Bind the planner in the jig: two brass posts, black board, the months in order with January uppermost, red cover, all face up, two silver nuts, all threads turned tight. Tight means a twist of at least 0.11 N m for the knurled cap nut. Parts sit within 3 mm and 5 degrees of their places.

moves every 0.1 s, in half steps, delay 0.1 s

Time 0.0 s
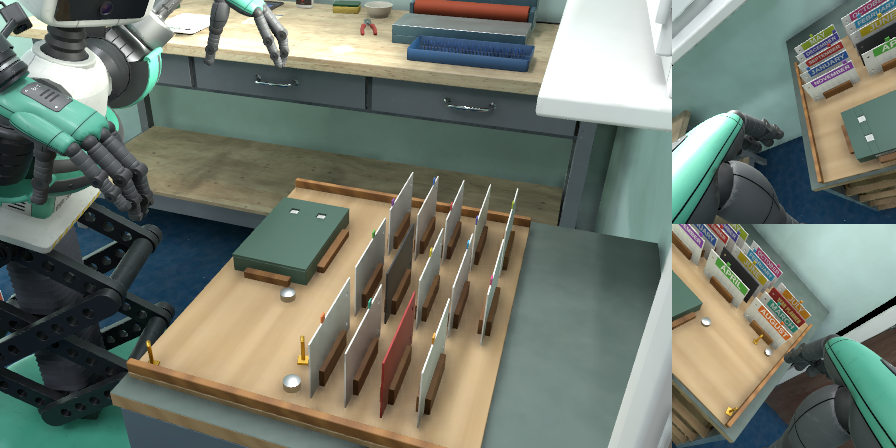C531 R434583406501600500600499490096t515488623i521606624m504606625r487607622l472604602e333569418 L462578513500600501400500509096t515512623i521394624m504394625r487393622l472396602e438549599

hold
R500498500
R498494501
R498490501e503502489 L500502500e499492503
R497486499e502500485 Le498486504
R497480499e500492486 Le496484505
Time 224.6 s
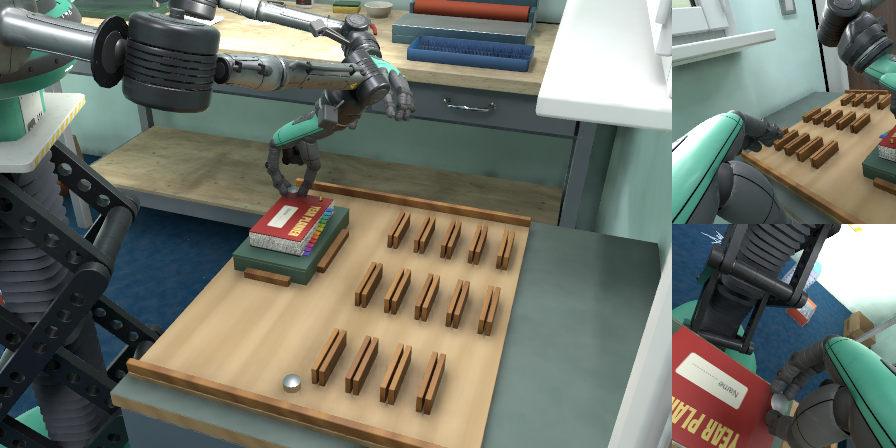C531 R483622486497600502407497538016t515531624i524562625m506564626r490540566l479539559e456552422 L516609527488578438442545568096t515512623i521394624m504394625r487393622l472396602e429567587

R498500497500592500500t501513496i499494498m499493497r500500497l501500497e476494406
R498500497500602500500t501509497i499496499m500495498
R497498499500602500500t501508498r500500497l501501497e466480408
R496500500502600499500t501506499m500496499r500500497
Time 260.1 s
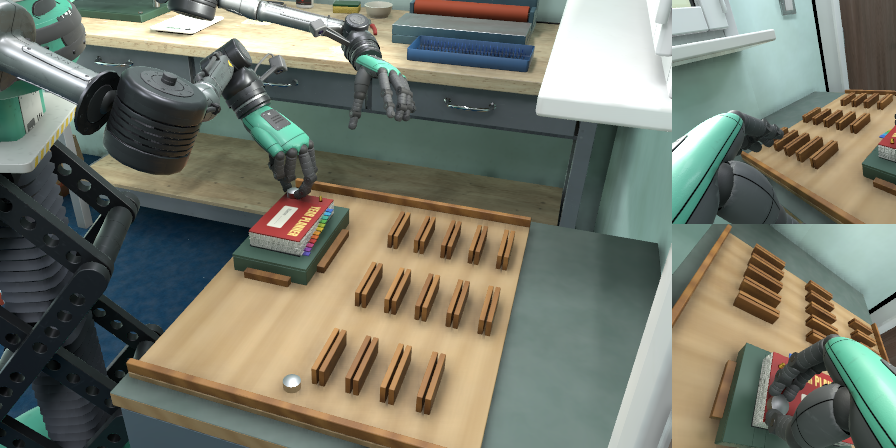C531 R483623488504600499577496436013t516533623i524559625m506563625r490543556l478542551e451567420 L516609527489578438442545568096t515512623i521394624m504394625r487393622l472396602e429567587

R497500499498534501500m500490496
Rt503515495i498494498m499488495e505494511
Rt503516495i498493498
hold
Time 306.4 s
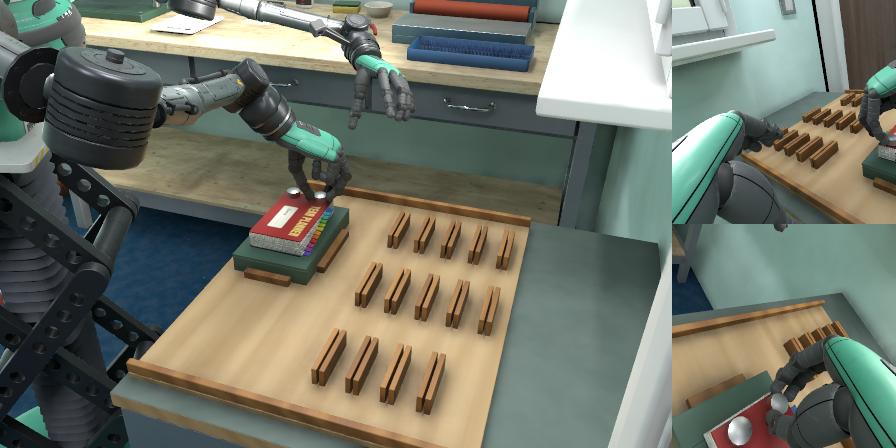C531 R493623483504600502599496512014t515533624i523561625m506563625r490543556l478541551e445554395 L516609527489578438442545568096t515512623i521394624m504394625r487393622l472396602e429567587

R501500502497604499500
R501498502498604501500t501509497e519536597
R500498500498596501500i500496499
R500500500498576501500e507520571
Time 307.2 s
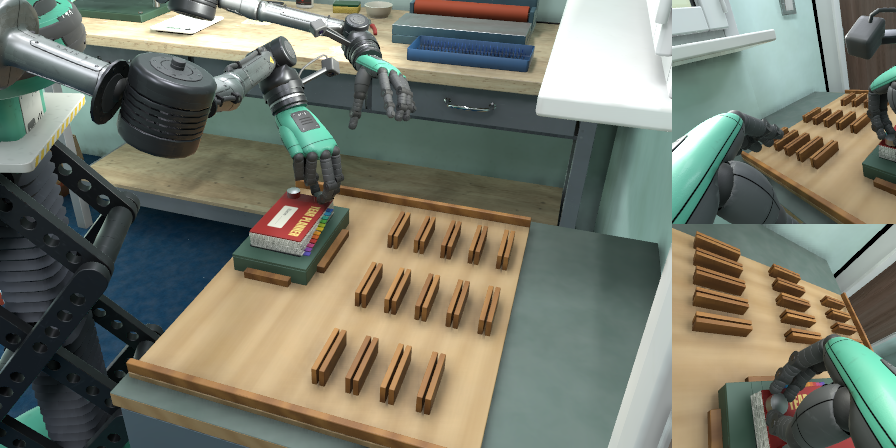C531 R494623483503600498557497418014t515533623i524561625m506562625r490543556l478541551e452565424 L516609527488578438442545568096t515512623i521394624m504394625r487393622l472396602e429567587

R499498498500500500500m500495498
Rt501506499i499497499m500497499
Rt500501500i500499500m500499500
Rt500499500i500501500m500501500
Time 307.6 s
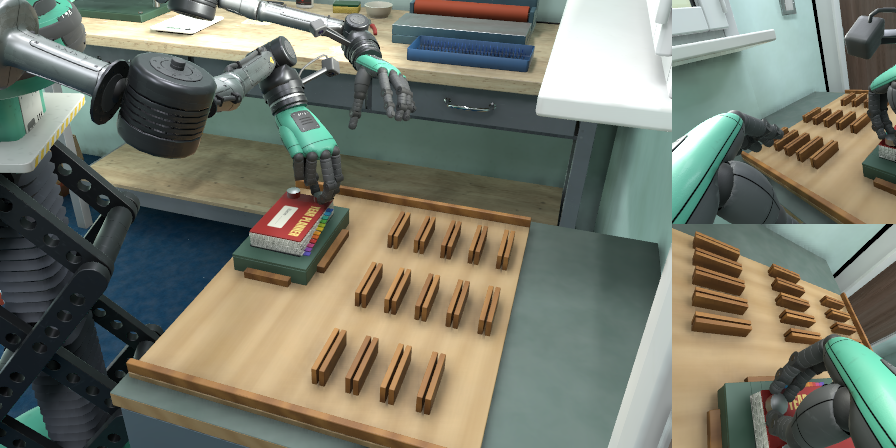C531 R494623483503600498557497418015t515532624i524561625m506562625r490543556l478541551e452565424 L516609527489578438442545568096t515512623i521394624m504394625r487393622l472396602e429567587

R500498500500498500500t500499500i500502500m500502500
R500498500500490500500t500498500i500503500m500502500
R497498499500472500500m500502500
R497498499500450500500
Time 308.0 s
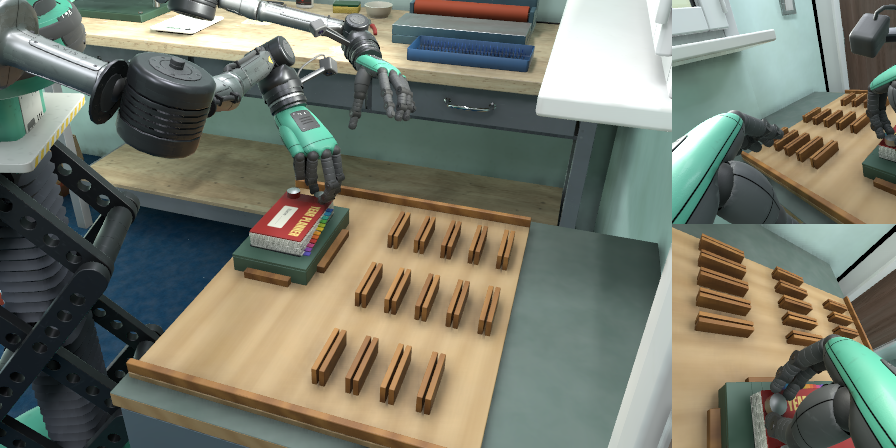C531 R494622483503600498562496421019t515530624i524564625m506565625r490543556l478541551e452564424 L516609527489578438442545568096t515512623i521394624m504394625r487393622l472396602e429567587

R499498498500424500500i500502500m500501500r500498502l500499502e496470434
R498498497500406500500t500499500m500501500r500498506l500499503
R498498497500400500500t500498500r500500505l501497504
R496500498501398502500r500500503l501499505e474464410
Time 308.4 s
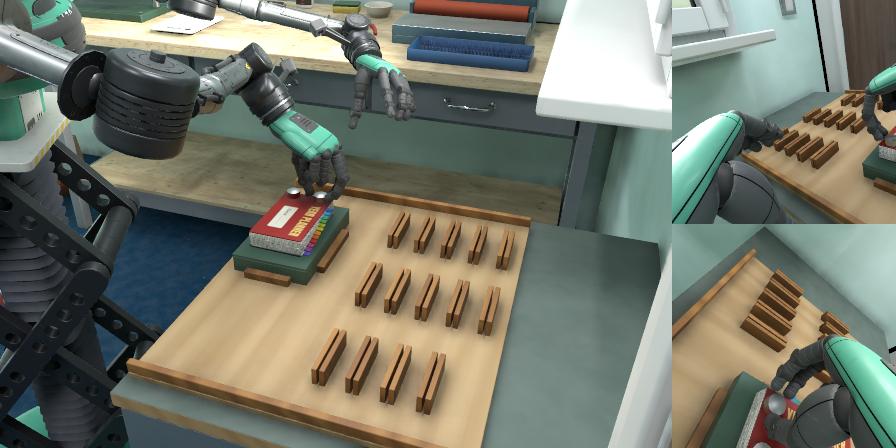C531 R494622483504600499595496469022t515529624i524566625m506566625r490541560l478540554e451559410 L516609527489578438442546568096t515512623i521394624m504394625r487393622l472396602e429567587

R498500497501396502500r500500502
R499500498501398502500r500500502l500501503e470462429
R499500498501400502500r500500502l500500502
R501498497503408501500r500500502e489452471
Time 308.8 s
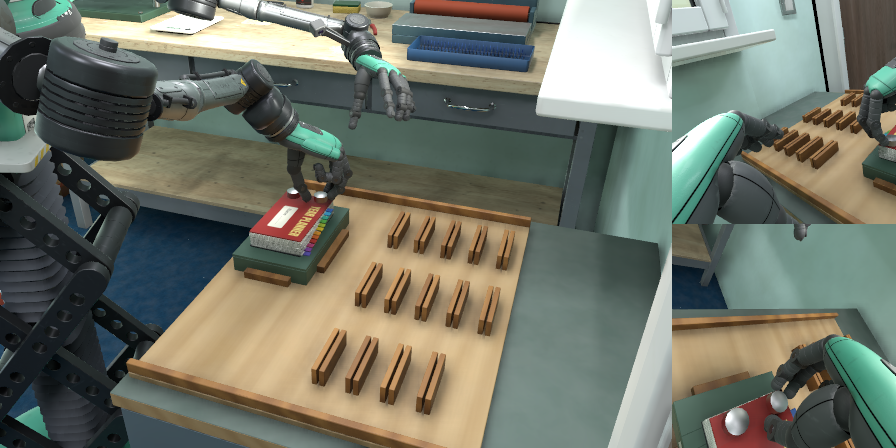C531 R493622482503600500590497544024t515527624i524566625m506566626r490541563l478540558e445551394 L516609527489578438442545568096t515512623i521394624m504394625r487393622l472396602e429567587

R501498497503424501500r500500502l501500501
R503496498503440501500e507454503
R502498499503448501500m501500500r500499501
R503498498502448499500
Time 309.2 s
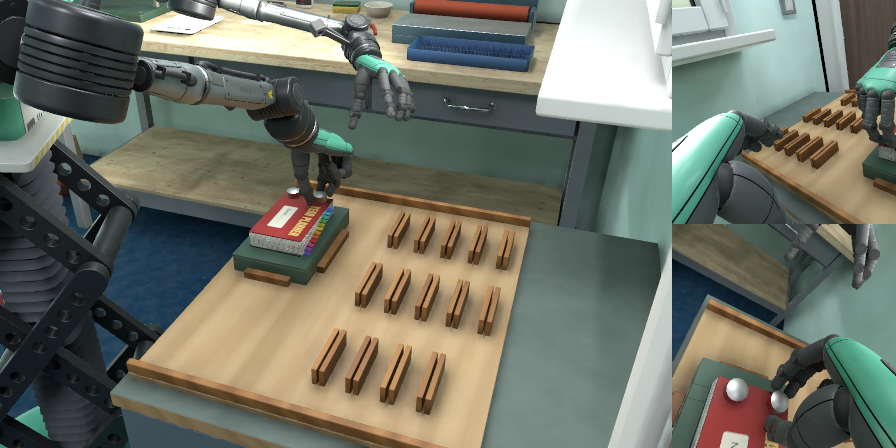C531 R493622482502600502554497584024t515527624i524566625m506567626r490541565l479539559e444542391 L516609527489578438442545568096t515512623i521394624m504394625r487393622l472396602e429567587

R503498501500446500500e503524505
R501498502500446500500e498556504
R500500500501444502500e495566508
R501498497500432500500r500500501
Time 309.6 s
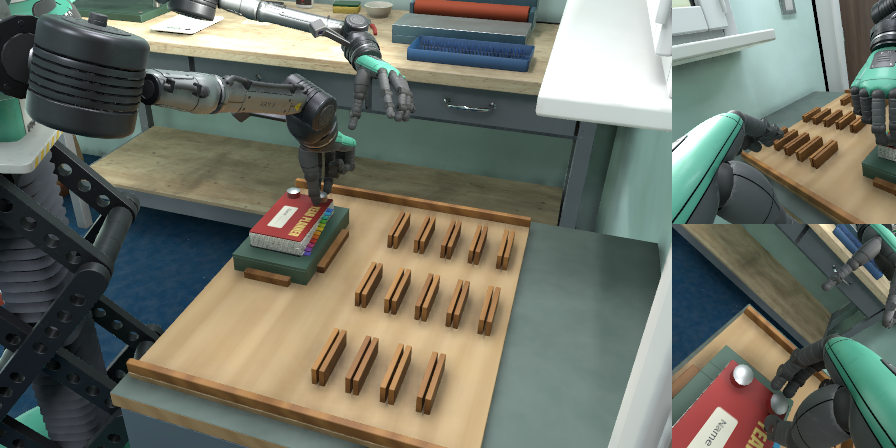C531 R494622482501600503518497598024t515527624i524566625m507567626r490540565l479539559e445545392 L516609527489578438442545568096t515512623i521394624m504394625r487393622l472396602e429567587

R500502500500412500500
R503500501500400500500
R503500501500396500500
R504498502500396500500
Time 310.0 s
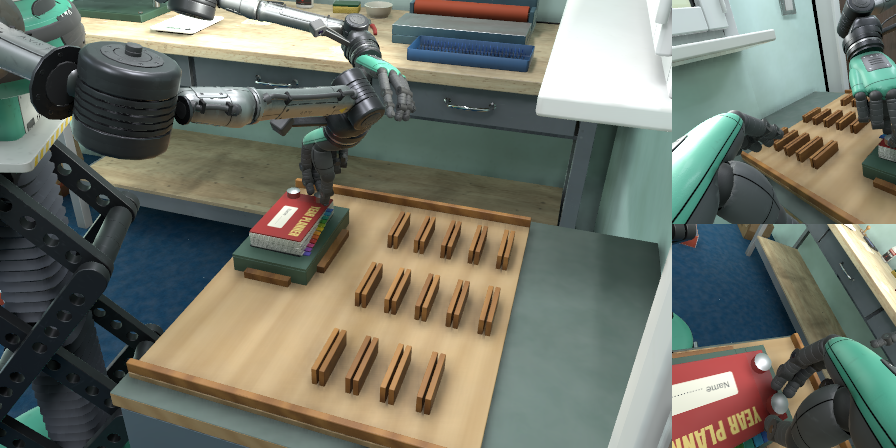C531 R494622482499600503454497589024t515527624i524566625m507567626r490540566l479539560e449555402 L516609527489578438442545568096t515512623i521394624m504394625r487393622l472396602e429567587

R501500502500398500500e531496620
R501502502499412498500
R503502501497434499500e509486586
R502500499497458499500
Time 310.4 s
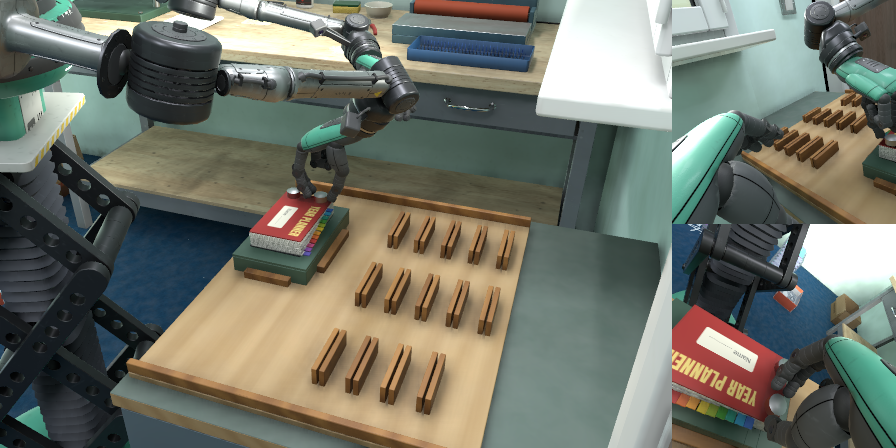C531 R494622482497600503408496539024t515527624i524566625m507567626r490540566l479539560e455555425 L516609527489578438442545568096t515512623i521394624m504394625r487393622l472396602e429567587

R501500497496480498500
R501500497
hold
R500500500500500500500
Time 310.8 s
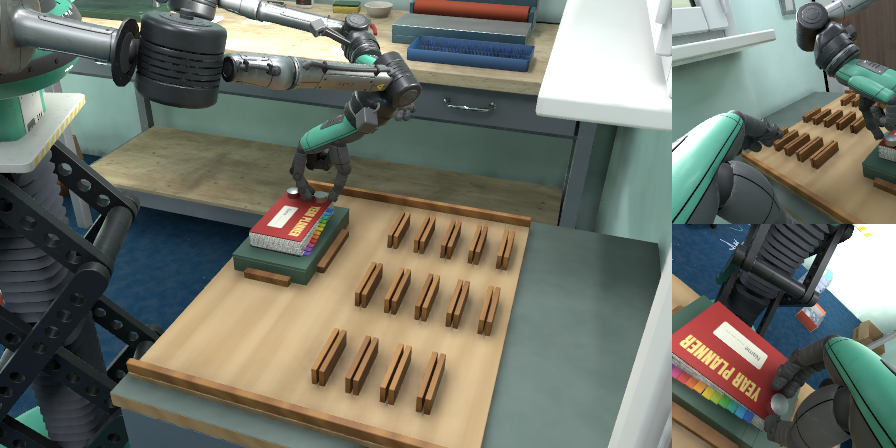C531 R494623482497600501404497526024t515527624i524566625m507567626r490540566l479539560e456554433 L516609527489578438442545568096t515512623i521394624m504394625r487393622l472396602e429567587

R500500500
Rt500499501m500499500
Rt500503501i500496500m500495500
Rt500504500
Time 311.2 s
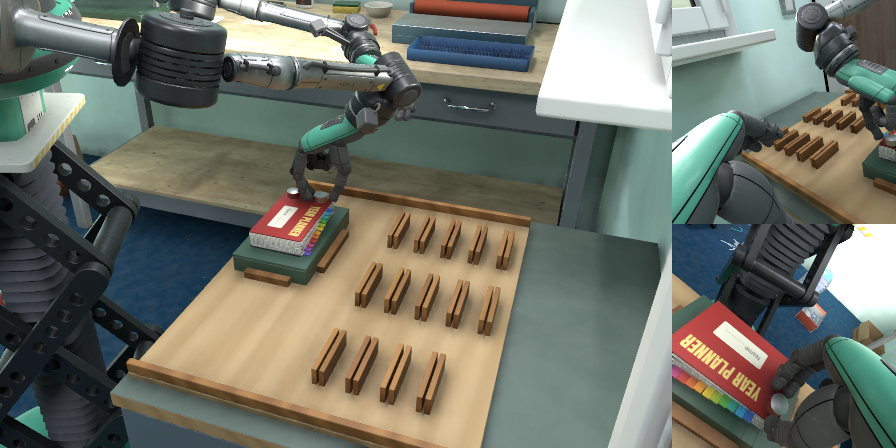C531 R494623482497600501404497526024t515527624i524566625m507566626r490540566l479539560e456554433 L516609527489578438442545568096t515512623i521394624m504394625r487393622l472396602e429567587

R500500500500502500500t501506499i499497500m499497499r500500499
R501500502500504500500t501512496i499495498m499494497r500500497l500500498
R500500500500516500500t501505498i499498499m500497498
R499498498500532500500t500503499r500500497l501500497
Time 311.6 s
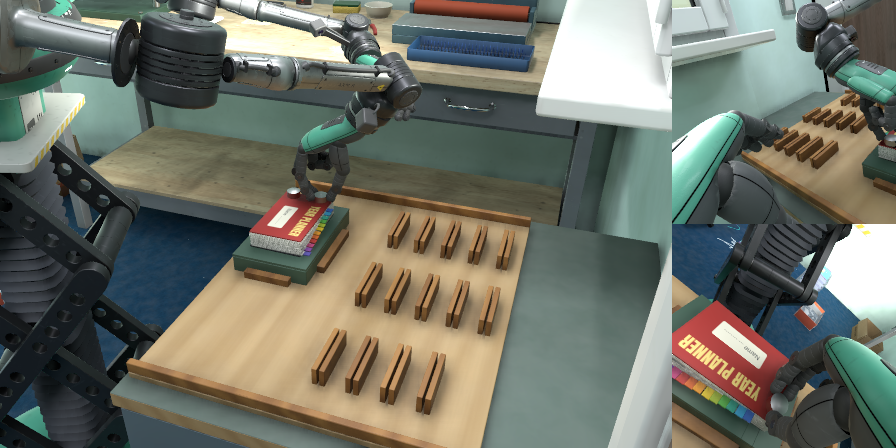C531 R494623482497600501404497529015t515532624i524562625m506563625r490540564l479539558e456554433 L516609527489578438442545568096t515512623i521394624m504394625r487393622l472396602e429567587

R499498498500556500500t500507498i499497499m500496498r500500497
R498500497501582497500t501510497i500496499m499494498r500500497l501501498e487500397
R496500498502598499500t502512497i499495499m499493498r500500497l500500498
R496498498502604499500t502514496i499493498m500492497l500500498e467492384
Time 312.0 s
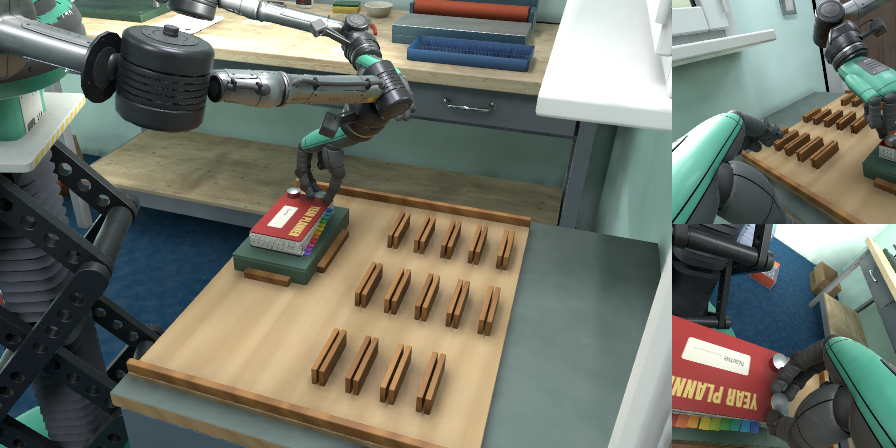C531 R494623482499600502429498570015t515533623i524562625m506563625r490540561l479540555e454555418 L516609527489578438442546568096t515512623i521394624m504394625r487393622l472396602e429567587

R496500498500604500500t502515496r500501497l500500498
R497500499500604500500t502513496l500501498
R497500499502590499500t501511496i499494498m499493497r500501498l500501498e475460438
R497500499503568498500t501509497i499495498m499495498r500501498l500501498e491440468
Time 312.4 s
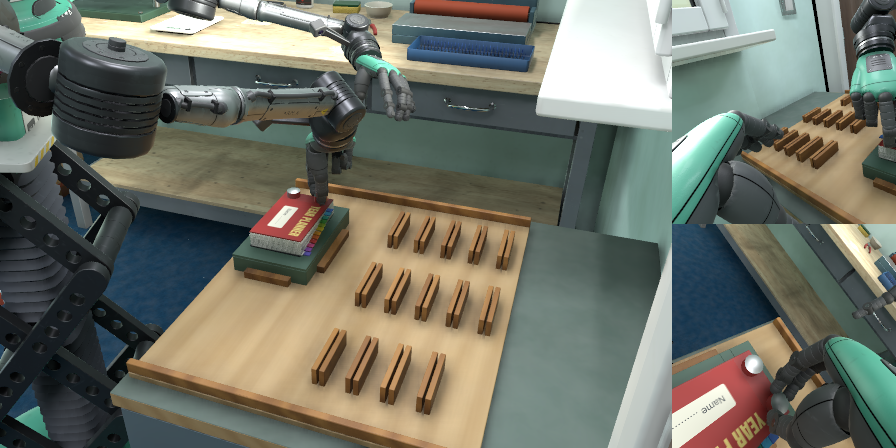C531 R494623482500600502497498600014t515533624i524561625m507563625r490541558l478541553e447552397 L516609527489578438442545568096t515512623i521394624m504394625r487393622l472396602e429567587

R497500499502556499500t501508498i499496499e501430490
R498500501500552500500i499497499r500501499l500501499e508430505
R500500500500548500500t502508498r500502499
R497500499501546502500t502509497i499496498
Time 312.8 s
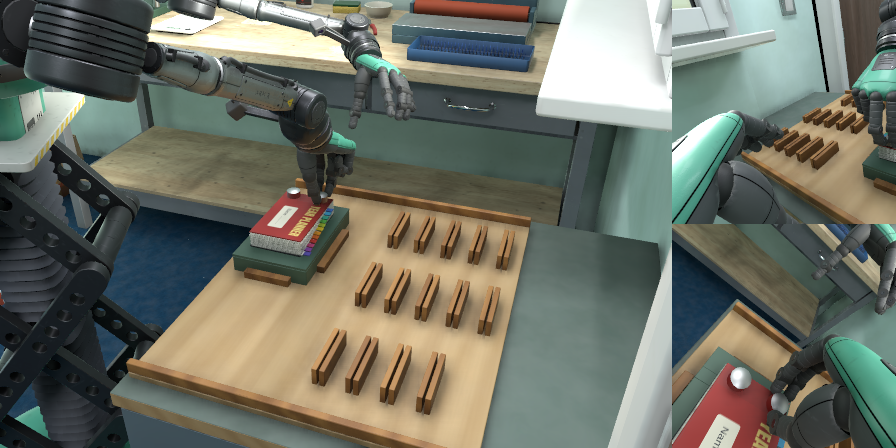C531 R494623482502600503538497592014t514533624i523562625m506563625r490542556l478542551e446538393 L516609527488578438442545568096t515512623i521394624m504394625r487393622l472396602e429567587

R497500499501544502500i500496499
R498500501500544500500t501504499i500498500m500497499
R500500500500546500500t501507498i500496499m500495498
R500500500500564500500t501510497i499494498m500493497e497540495
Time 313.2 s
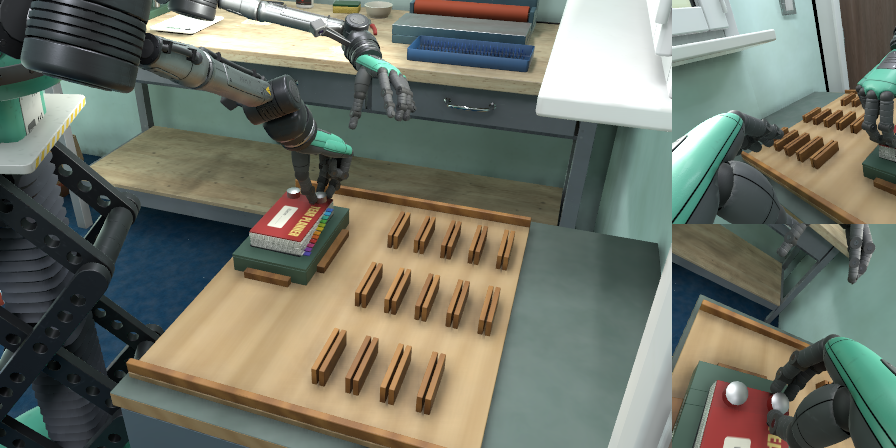C531 R493623482502600503566496575015t515533623i524562625m506563625r490543556l478542551e446536393 L516609527489578438442545568096t515512623i521394624m504394625r487393622l472396602e429567587

R500500500499586498500t501511497
R501500502499600498500e518542536
R501500502500604500500
R501498502499604498500e532534577
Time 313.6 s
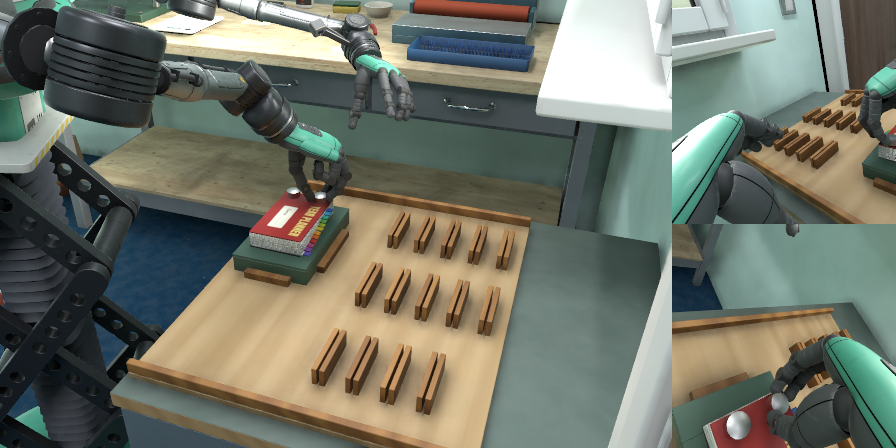C531 R493623482503600502598496521014t514533623i524561625m506563625r490543556l478542551e448545396 L516609527489578438442545568096t515512623i521394624m504394625r487393622l472396602e429567587

R501500502497604499500t502512497i499494499m500493498
R503500501497604499500e524534591
R503498501498602501500t502511497
R500498500498586501500t501508498i499496499m500495499
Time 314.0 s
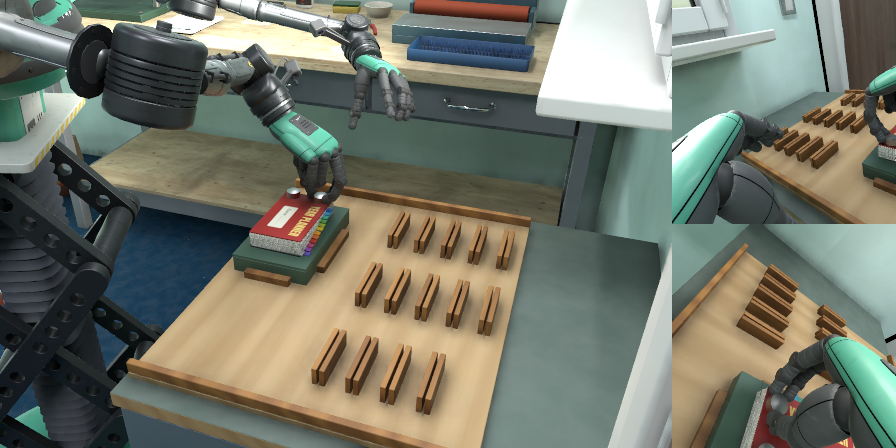C531 R494623483504600499585496447014t514532624i524561625m506562625r490543556l478542551e454553413 L516609527489578438442545568096t515512623i521394624m504394625r487393622l472396602e429567587

R500500500498564501500t501506498i499498499m500497499
R499500498500536500500t501503499i499499499m500498499
Rt501502499i500500499r500499502l501499502
Rt501502500r500499503
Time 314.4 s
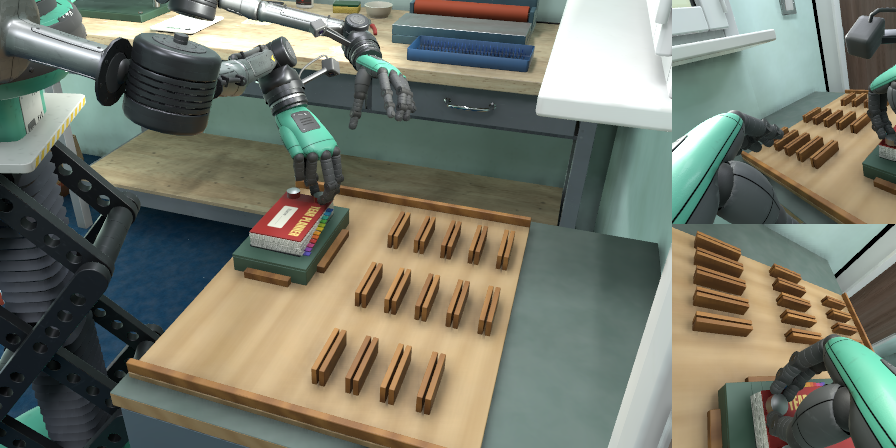C531 R494623483503600498557497418015t514531624i523561625m506563626r490543556l478542551e454558424 L516609527489578438442545568096t515512623i521394624m504394625r487393622l472396602e429567587

Rt501504499i500498500r500499503l501499503
Rt501505499m500497499l500500501
Rt500502500i500499500m500499500r500500499
Rt500499500i500500499m500501500l500500499
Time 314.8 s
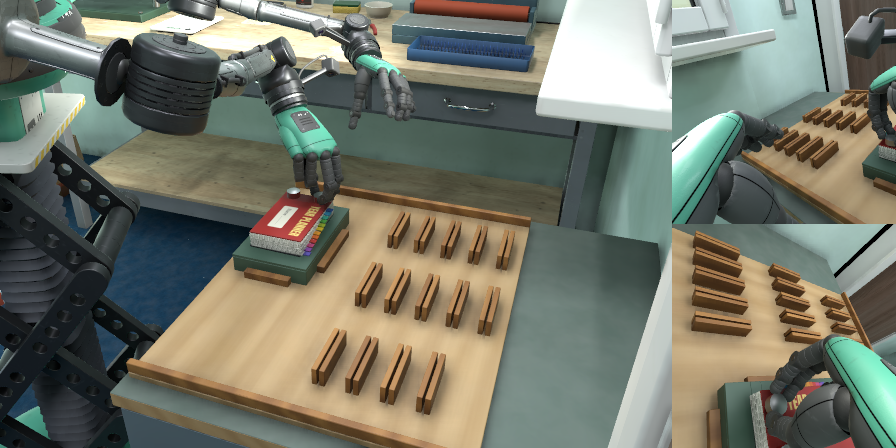C531 R494623483503600498557497418016t515531624i524562625m506563625r490542559l478541554e454558424 L516609527489578438442545568096t515512623i521394624m504394625r487393622l472396602e429567587

Rt500498500i500502500l500500499
R500498500500498500500t500498500i500502500m500502500
R498498501500482500500t500498500i500502500m500502500e503486489
R498496501500462500500m500503500r500500501
R499498498500436500500i500502500r500498503l500500502
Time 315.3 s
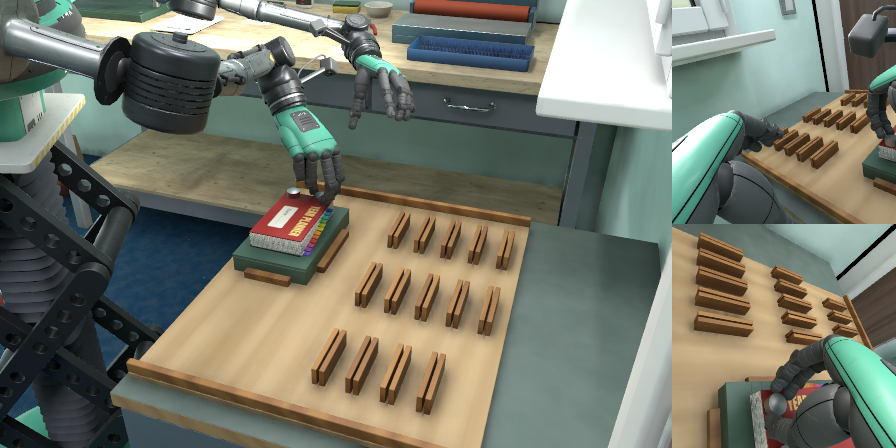C531 R494622483503600498561497421020t515529624i524564625m506565626r490542558l478541553e455557423 L516609527489578438442545568096t515512623i521394624m504394625r487393622l472396602e429567587

R498498497500412500500t500499500r500497504e492466427
R498498497500400500500l501498504
R496498498500398500500t500499500i500501500r500500502e477464415
R496500498500398500500r500500502l501499504
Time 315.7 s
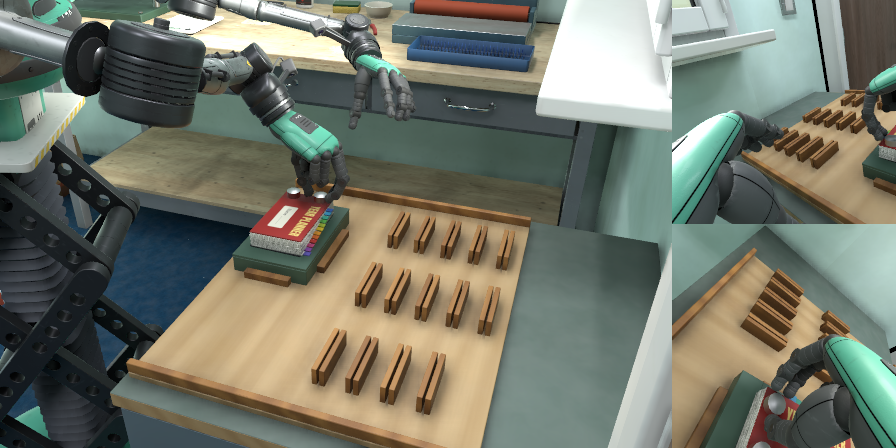C531 R494622483504600499595496470023t515528624i524566625m506567625r491539561l478540555e453551409 L516609527489578438442546568096t515512623i521394624m504394625r487393622l472396602e429567587

R499500498501398502500r500500502l500500502e469466425
R501500497501398502500r500500502l500500502
R501500497503398501500e481454462
R502498499503418501500r500501501e494440487
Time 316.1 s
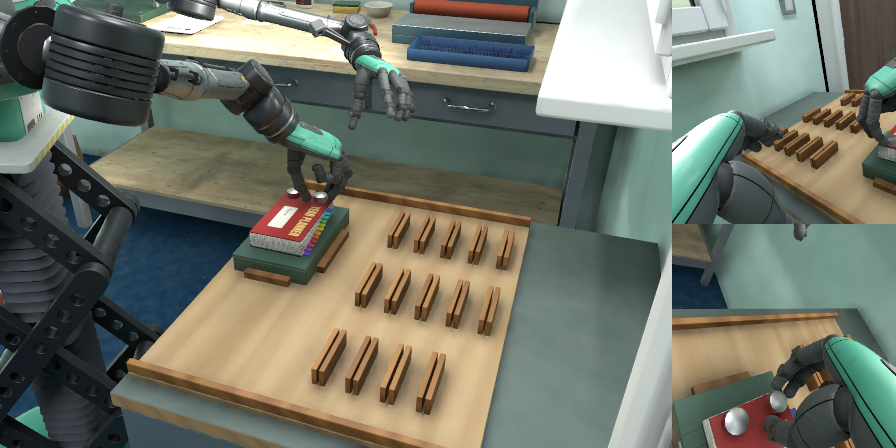C531 R493622482503600500590497544024t515527624i524566625m506567625r491539564l479539559e447544394 L516609527488578438442545568096t515512623i521394624m504394625r487393622l472396602e429567587

R502496499503444501500r500501501
R500498500503458501500
R502498499501460502500
R503498498500460500500e506484513
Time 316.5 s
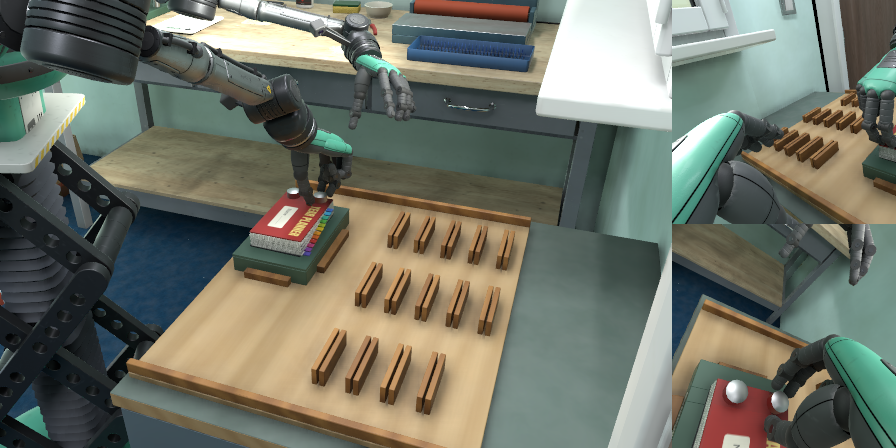C531 R493622482502600503558496581024t515527624i524567625m506567626r491540565l479539559e447533394 L516609527489578438442545568096t515512623i521394624m504394625r487393622l472396602e429567587

R504498500499458498500e495538489
R500500500500452500500r499500501e490576476
R499498498501448502500e491582486
R499500498501448502500e494576499
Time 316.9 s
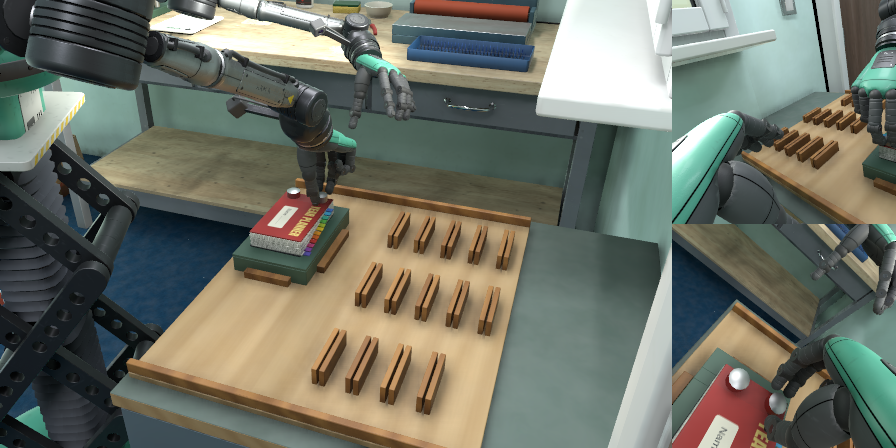C531 R494622482502600503530497595024t515527624i524566625m506567625r490540566l479539559e447538394 L516609527489578438442546568096t515512623i521394624m504394625r487393622l472396602e429567587

R503496501502434499500
R500502500500412500500
R501500502500400500500
R504500502502396499500
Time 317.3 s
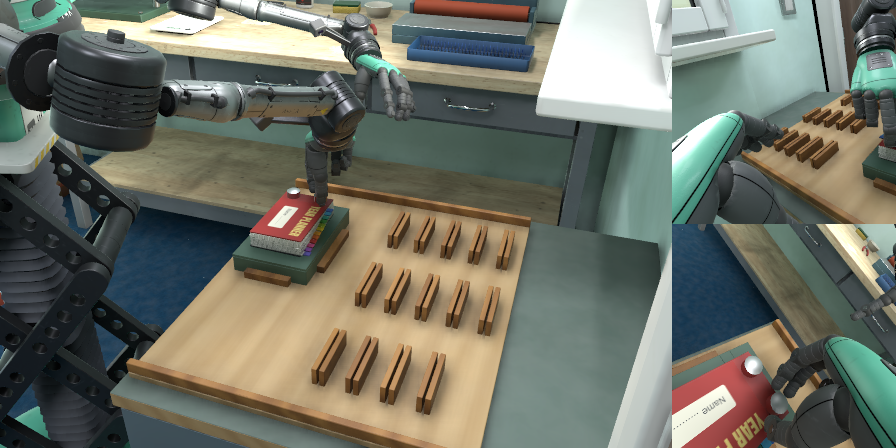C531 R494622482499600503479497598024t515527624i524566625m506567625r490540566l479539559e448551398 L516609527489578438442545568096t515512623i521394624m504394625r487393622l472396602e429567587

R504500502500396500500
R501502502497398499500e527500622
R501502502499414498500
R503500501499436498500
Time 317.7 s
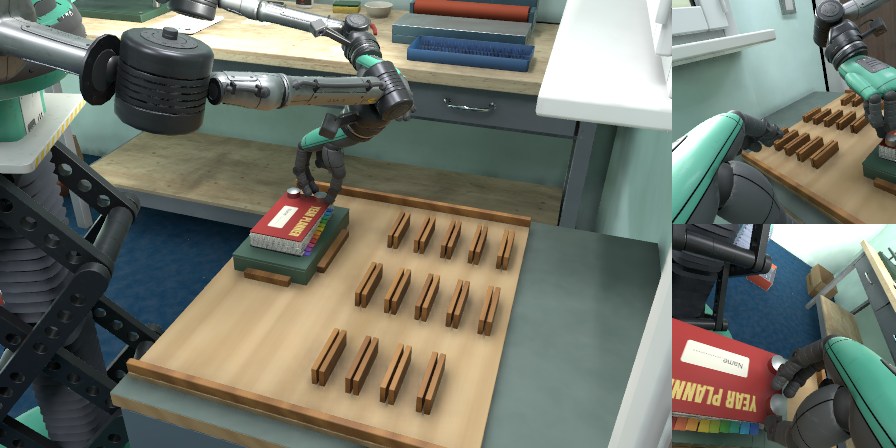C531 R494622482497600503417496556024t515527624i524566625m506567625r490540566l479539559e455555421 L516609527489578438442545568096t515512623i521394624m504394625r487393622l472396602e429567587

R502502499496460498500
R502500499496482498500
hold
hold
